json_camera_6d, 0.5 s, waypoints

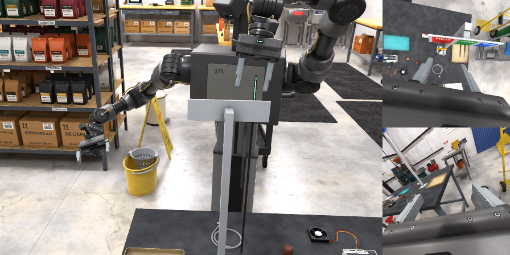R -399 118 1441, 24 46 -86, -95 30 -11, 110. L 155 -109 902, -19 98 -1, -97 -18 14, 59. Base. Camera 840, 1 -92 -40
{"right": {"position": [-0.399, 0.118, 1.441], "rotation": [-0.206, -0.839, -0.503, -0.949, 0.297, -0.107], "gripper": 0.110}, "left": {"position": [0.155, -0.109, 0.902], "rotation": [-0.134, -0.040, -0.990, -0.973, -0.185, 0.140], "gripper": 0.059}, "base": [0.000, 0.000, 0.000]}

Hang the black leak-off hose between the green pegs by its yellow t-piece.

{"right": {"position": [-0.399, 0.118, 1.440], "rotation": [-0.206, -0.839, -0.503, -0.949, 0.298, -0.107], "gripper": 0.110}, "left": {"position": [0.154, -0.090, 0.878], "rotation": [-0.036, 0.025, -0.999, -0.999, -0.030, 0.035], "gripper": 0.059}, "base": [0.000, 0.000, 0.000]}
